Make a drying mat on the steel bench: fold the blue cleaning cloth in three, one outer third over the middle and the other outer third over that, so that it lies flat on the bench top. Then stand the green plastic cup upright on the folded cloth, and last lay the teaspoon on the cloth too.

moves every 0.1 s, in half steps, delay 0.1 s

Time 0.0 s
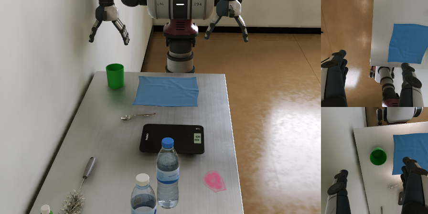C531 R448661658500600500600500492126t500425645i523574647m500574647r477574647e482566720 L566651637500600500400500508126t500576645i523426647m500426647r477426647e616579697

hold
Ri500503499r500503499
Ri500511495r500511495
Ri500517491r500517491
Ri500519489r500519489
Ri500516489r500516489
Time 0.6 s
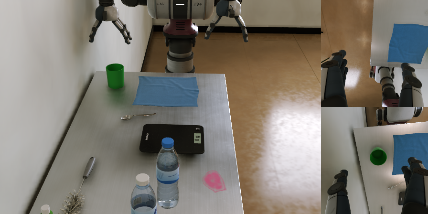C531 R448661658500600500600500492126t500425645i523589639m500574647r477589639e482566720 L566651637500600500400500508126t500576645i523426647m500426647r477426647e616579697

Ri500512491r500512491
Ri500508493r500508493
Ri500505496r500505496
hold
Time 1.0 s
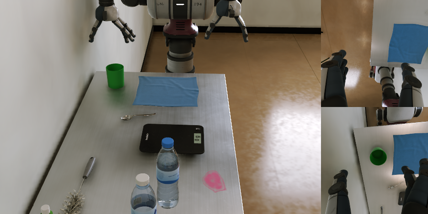C531 R448661658500600500600500492126t500424645i523601630m500574647r477601630e482566720 L566651637500600500400500508126t500576645i523426647m500426647r477426647e616579697

Li500498499r500498499
Li500490495r500490495
Li500486493r500486493
Li500480489r500480489
Li500485491r500485491
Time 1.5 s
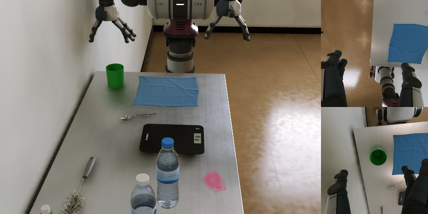C531 R448661658500600500600500492126t500424645i523603629m500574647r477603629e482566720 L566651637500600500400500508126t500576645i523412640m500426647r477412640e616579697

Li500487491r500487491
Li500491493r500491493
hold
Rt500501500m500499500 Lt500499500m500501500
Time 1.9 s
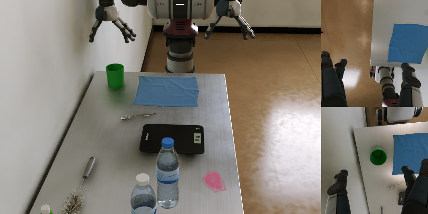C531 R448661658500600500600500492126t500424645i523603629m500574647r477603629e482566720 L566651637500600500400500508126t500576645i523399630m500426647r477399630e616579697

R504502503500502500500t500509500m500491500 L497504504500498500500t500491500m500509500
R510506506500506500500t500512500m500488500 L495512507500496500500t500488500m500512500
R519512511500514500500t500511499m500489499 L489524514500494500500t500489500m500511500
R527518513500520500500t500509499m500490499e509498509 L486534521500490500500t500491499m500511499
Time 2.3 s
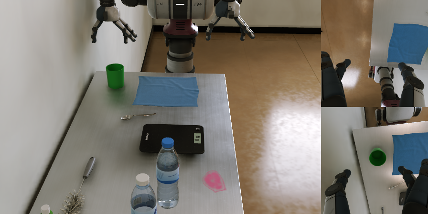C531 R449662659500600500599500489112t500434646i523603629m500563647r477603629e483566721 L565652638500600500400500506112t500566646i523398630m500436647r477398630e615579697

R536524518500524500500t500507500m500489500e503494514 L480544526500486500500t500493500m500511500
R543528523500530500500t500506500m500488500e501492520 L475552531500482500500t500494500m500511500
R549532527500534500500t500506500m500488499e505492518 L472560534500482500500t500494500m500512499
R555534528500536500500t500507500m500488495e506494517 L472562537500482500500t500493499m500512495
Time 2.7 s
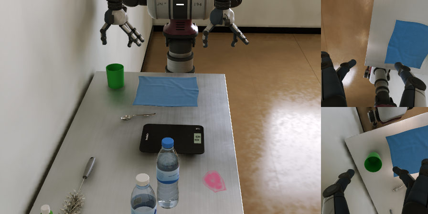C531 R457667663500600500595500469090t500442645i523603629m500550647r477603629e485565723 L561662644500600500400500495091t500558646i523398630m500449647r477398630e613578697

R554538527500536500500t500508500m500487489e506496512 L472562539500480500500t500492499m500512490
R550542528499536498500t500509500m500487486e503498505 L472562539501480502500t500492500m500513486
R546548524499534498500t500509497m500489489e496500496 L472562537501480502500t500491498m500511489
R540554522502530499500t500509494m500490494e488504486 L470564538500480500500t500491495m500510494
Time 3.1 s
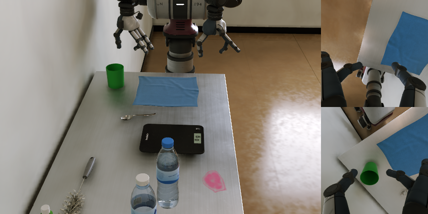C531 R470677670499600500582500443061t500452645i523603629m500531632r477603629e486564726 L554677652500600500402500480062t500549645i523398630m500469633r477398630e606577695

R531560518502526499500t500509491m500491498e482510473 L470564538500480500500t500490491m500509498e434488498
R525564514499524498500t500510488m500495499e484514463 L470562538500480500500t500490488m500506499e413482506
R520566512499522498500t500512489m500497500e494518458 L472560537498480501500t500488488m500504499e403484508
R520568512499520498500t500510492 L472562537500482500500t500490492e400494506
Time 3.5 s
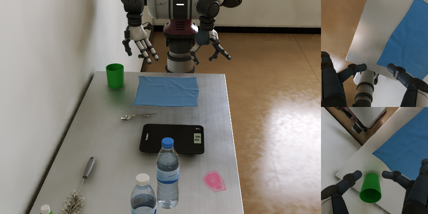C531 R475690673500600500570500429040t500465633i523603629m500523630r477603629e484568718 L547691661500600500406500465040t500535633i523398630m500477631r477398630e589574695

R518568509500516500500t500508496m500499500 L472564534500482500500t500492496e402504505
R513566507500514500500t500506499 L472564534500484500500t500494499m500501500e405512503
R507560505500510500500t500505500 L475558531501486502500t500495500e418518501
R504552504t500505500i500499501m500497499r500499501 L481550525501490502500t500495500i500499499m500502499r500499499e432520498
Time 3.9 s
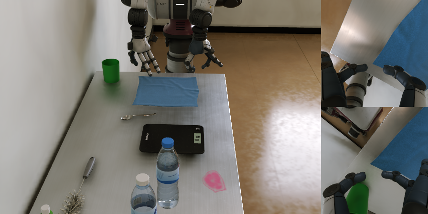C531 R478703674500600500563500422032t500473628i523603629m500523630r477603629e486573711 L542703667500600500410500455031t500527628i523398630m500478630r477398630e573575696

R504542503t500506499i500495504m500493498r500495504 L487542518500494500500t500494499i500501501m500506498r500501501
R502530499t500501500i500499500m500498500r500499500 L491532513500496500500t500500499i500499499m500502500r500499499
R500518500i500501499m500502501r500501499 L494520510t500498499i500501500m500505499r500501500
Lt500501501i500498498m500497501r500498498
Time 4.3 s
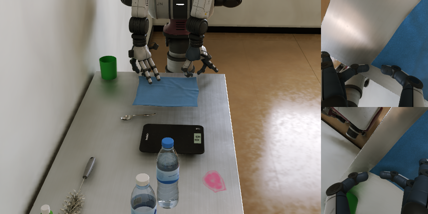C531 R479711675500600500562500422025t500477628i523601630m500519630r477601630e484579703 L540711671500600500413500451023t500523628i523400631m500482629r477400631e561580695

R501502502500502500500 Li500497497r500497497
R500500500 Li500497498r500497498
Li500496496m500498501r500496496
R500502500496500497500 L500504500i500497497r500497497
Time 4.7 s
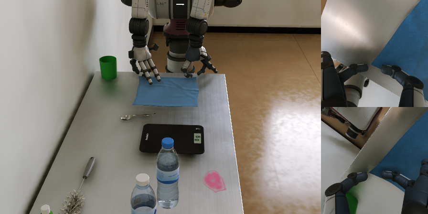C531 R479711675500600500562500421028t500476629i523602629m500522631r477602629e484579702 L540711671500600500413500451026t500523629i523399631m500479630r477399631e561580695

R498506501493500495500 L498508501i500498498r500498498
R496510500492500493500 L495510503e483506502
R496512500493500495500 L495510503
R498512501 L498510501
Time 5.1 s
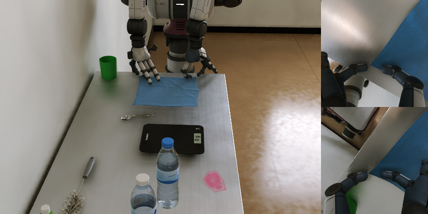C531 R478713675504600495562494421028t500476629i523602629m500522631r477602629e476579701 L539713671500600500413500451027t500524629i523397629m500478631r477397629e558581695

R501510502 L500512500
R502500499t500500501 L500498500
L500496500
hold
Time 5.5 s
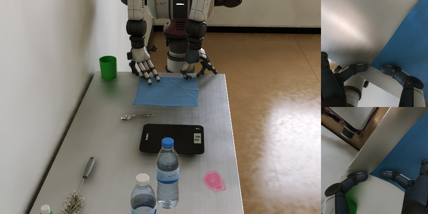C531 R478714675504600495562494421028t500476628i523602629m500522631r477602629e476579700 L539713671500600500413500451027t500523629i523397629m500478631r477397629e558582695

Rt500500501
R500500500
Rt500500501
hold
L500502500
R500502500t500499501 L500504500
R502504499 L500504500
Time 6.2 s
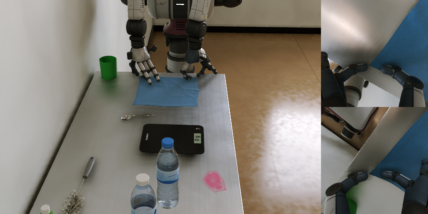C531 R478714675504600495562494421027t500477629i523602629m500522631r477602629e476579700 L539714671500600500413500451027t500524629i523397629m500478631r477397629e558582695

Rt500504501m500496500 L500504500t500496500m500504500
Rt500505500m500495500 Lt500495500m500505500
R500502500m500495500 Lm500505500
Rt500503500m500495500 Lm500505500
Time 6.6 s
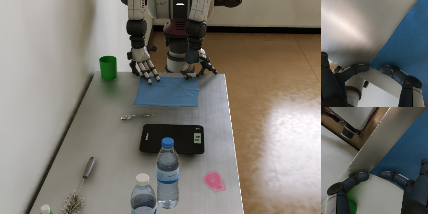C531 R478714675504600495562494421021t500480629i523602629m500518631r477602629e476579700 L539714671500600500413500451020t500520628i523397629m500482630r477397629e558582694

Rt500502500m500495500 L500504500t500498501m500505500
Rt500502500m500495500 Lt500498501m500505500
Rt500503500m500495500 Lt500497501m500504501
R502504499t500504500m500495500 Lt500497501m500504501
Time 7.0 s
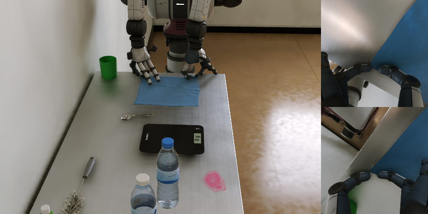C531 R478714675504600495562494421013t500482628i523602629m500513631r477602629e476579700 L539714671500600500413500451012t500517628i523397629m500487630r477397629e558582694

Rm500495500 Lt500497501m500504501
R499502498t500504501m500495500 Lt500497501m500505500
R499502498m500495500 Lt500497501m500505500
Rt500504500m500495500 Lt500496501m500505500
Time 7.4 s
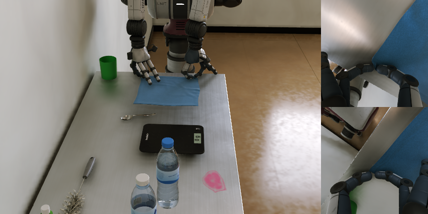C531 R478714675504600495562494421002t500487628i523602629m500507630r477602629e476579700 L539714671500600500413500451002t500513628i523397629m500493630r477397629e558582694

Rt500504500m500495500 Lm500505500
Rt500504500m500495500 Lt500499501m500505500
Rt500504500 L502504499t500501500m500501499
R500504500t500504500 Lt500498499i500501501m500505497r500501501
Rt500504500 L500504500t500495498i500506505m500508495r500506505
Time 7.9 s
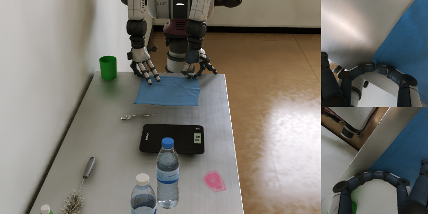C531 R478714675504600495562493421000t500490629i523602629m500503631r477602629e476579700 L539714671500600500413500451000t500512629i523397629m500495631r477397629e558582694

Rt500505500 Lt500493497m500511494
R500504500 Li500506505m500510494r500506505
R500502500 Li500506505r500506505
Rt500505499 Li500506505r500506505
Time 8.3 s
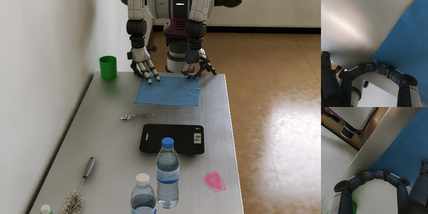C531 R478714675504600495562493421000t500492630i523602629m500504631r477602629e476579700 L539714671500600500413500451000t500512628i523400632m500496630r477403634e557582694

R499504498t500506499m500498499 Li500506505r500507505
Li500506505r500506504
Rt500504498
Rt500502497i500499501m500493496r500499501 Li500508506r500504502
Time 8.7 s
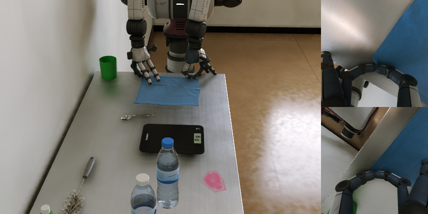C531 R478713675504600495562493421000t500494630i523602629m500506632r477602629e476579700 L539714671501600500413501451000t500511628i523402633m500496630r477411640e557582695

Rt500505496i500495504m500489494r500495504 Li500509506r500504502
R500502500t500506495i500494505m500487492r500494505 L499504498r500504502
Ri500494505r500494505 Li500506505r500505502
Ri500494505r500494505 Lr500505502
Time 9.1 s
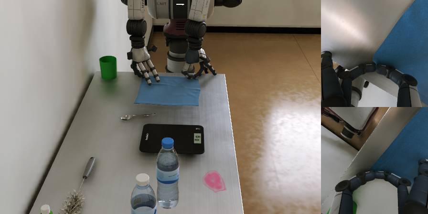C531 R478714675504600495562493421000t500493629i523598633m500505631r477598633e476579700 L539714671501600501413501451000t500511628i523403634m500496630r477416642e557582695

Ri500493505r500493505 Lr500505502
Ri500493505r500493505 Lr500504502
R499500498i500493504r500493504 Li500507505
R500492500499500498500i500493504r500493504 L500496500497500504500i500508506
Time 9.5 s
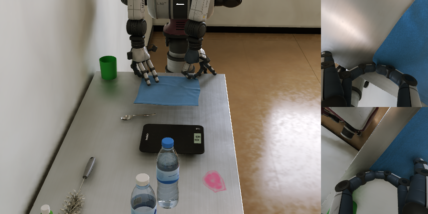C531 R478713675504600495562493421000t500493629i523592638m500505631r477592638e476579700 L539714671501600501413501451000t500511628i523402634m500496630r477422645e557582695

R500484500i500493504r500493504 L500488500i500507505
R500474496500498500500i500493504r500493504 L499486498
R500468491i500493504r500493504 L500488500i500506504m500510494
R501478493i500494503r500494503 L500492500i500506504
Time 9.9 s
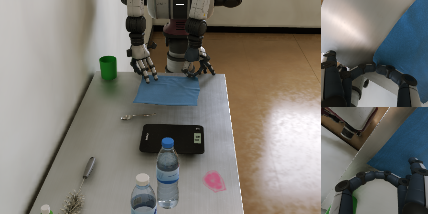C531 R478708674505600494562492422000t500493629i523582643m500505631r477582643e476576704 L539711671500600499413499451000t500511628i523410639m500496630r477423645e558580696

R498492496m500489493
hold
Rt500503498i500495502m500494497r500495502
Rt500501499i500501499m500496498r500501499
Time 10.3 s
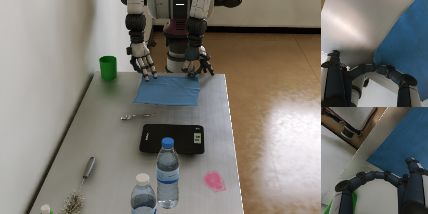C531 R478707674505600494562493422000t500493629i523578645m500505631r477578645e477575705 L539711671499600499413499451000t500511628i523414642m500496630r477423645e559580697

Ri500507497m500497498r500507497
Rt500501498i500511495r500511495
Ri500509495r500509495
Ri500506496r500506496e486500498
Rt500501499e473500496
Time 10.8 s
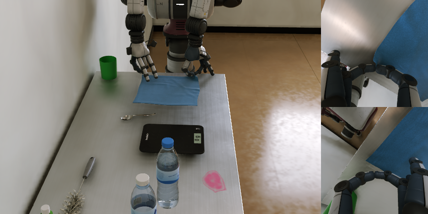C531 R478707674505600494562493422000t500492629i523586641m500506631r477586641e477575705 L539711671499600499413499451000t500511628i523414642m500496630r477423645e559580696

Rm500497498e467500497
Ri500502499r500502499e470500497
Rm500498498e469502496
Re469502496
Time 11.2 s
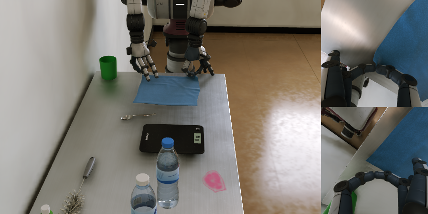C531 R478707674505600494562493422000t500492629i523590639m500506631r477590639e471575705 L539711671499600499413499451000t500511628i523415642m500496630r477423645e559580696

Re467504497
Rt500501499e465504497
Re463504498
Re461506497
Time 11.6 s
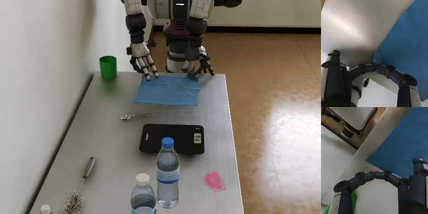C531 R478708674505600494562493422000t500492629i523591638m500506631r477591638e464575704 L539711671499600499413499451000t500511628i523414642m500496630r477423645e559580696

Re455510496
Re448512495
Re439518495
R500500500e428526494
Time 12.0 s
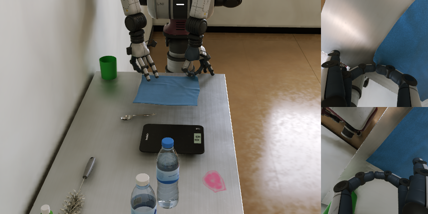C531 R478707674505600494562493422000t500491628i523591638m500506631r477591638e451578703 L539711671499600499413499451000t500511628i523414642m500496630r477423645e559580696

R502500499500504500500e426530495
R506496495501516502500t500496500i500503498m500504500r500503498e459522494
R511492490503532501500t500487502i500508494m500513501r500508494e500506496
R520488486505552502500t500483501i500511491m500518500r500511491
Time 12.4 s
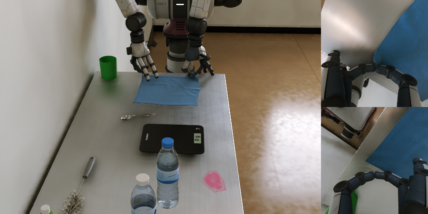C531 R479707673504600494558493419000t500491628i523591638m500507630r477591638e441582702 L539711671500600499413499451000t500511628i523414642m500496630r477423645e559580696

R525486483505570502500t500486501m500514500
R528484479505582502500t500492500
R527484482507588501500t500497499m500502500
R524488486504592500500e545490500
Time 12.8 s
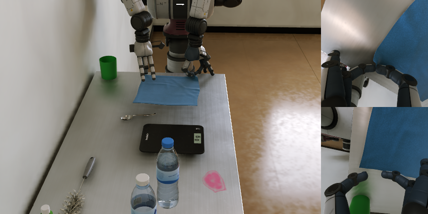C531 R483704670501600497515497401030t500476630i523602630m500523631r477602630e450580701 L539711671500600499413499451000t500511628i523414642m500496630r477423645e559580697

R521490487502592499500e549488504
R518494491500592500500t500501500e553486507
R516496496500592500500m500499500
R512498501500592500500
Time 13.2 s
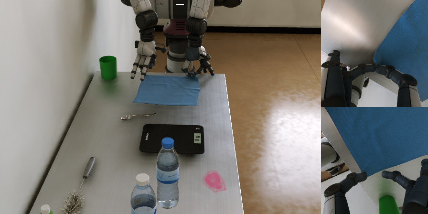C531 R488702667500600499443499418030t500475628i523602629m500523631r477602629e464577702 L539711671500600499413499451000t500511628i523414642m500496630r477423645e559580697

R509498504500592500500
R506502508500592500500
R504502512500592500500
R499504516500592500500
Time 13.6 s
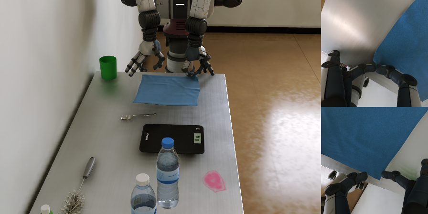C531 R490702668499600500407499464029t500476629i523602629m500522631r477602629e472575704 L539711671500600499413499451000t500511628i523414642m500496630r477423645e559580697

R496506520500590500500e533496512
R491510522500590500500
R486514525500590500500
R477522530500588500500
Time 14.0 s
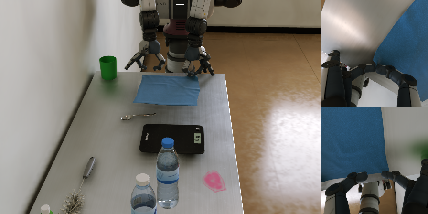C531 R489704673500600500408500538029t500476629i523602629m500522631r477602629e482574707 L539711671500600499413499451000t500511628i523414642m500496630r477423645e559580697

R471530531500578500500
R470534524500552500500
R477532516500528500500
R487520509
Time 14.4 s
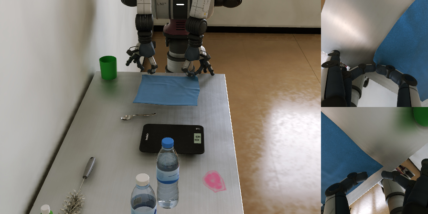C531 R483710678500600500436500577029t500476629i523602629m500522631r477602629e482577704 L539711671499600499413499451000t500511628i523414642m500496630r477423645e559580697

hold
hold
hold
R499502498
R496506497
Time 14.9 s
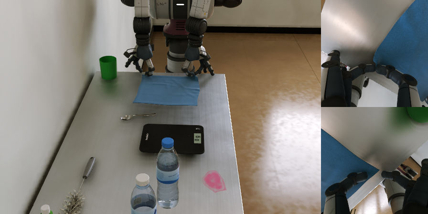C531 R482712679500600500438500578029t500476629i523602629m500522631r477602629e482578703 L539711671499600499413499451000t500511628i523414642m500496630r477423645e559580697

R493508499
R493510499
R496512500
R500512500
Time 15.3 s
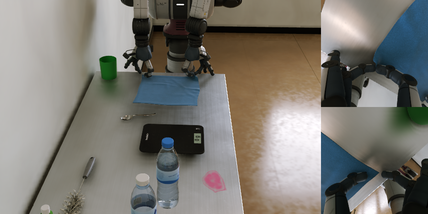C531 R481713678500600500438500578029t500476629i523602629m500522631r477602629e481579702 L539711671499600499413499451000t500511628i523414642m500496630r477423645e559580697

R500510500
R500500500t500500501
Rm500500501
R500500500
